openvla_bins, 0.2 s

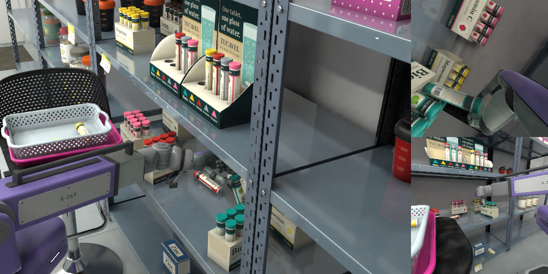R 87 122 1461, 79 46 -41, 59 -36 72, 9, tips 16 24 122, 16 65 123, 7 32 72, -8 29 65, -17 31 57. Camera 982, 2 -89 -45

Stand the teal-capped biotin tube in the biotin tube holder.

136 129 123 128 128 128 0 128 128 128 128 128 128 128 128 128 128 128 128 128 128 128
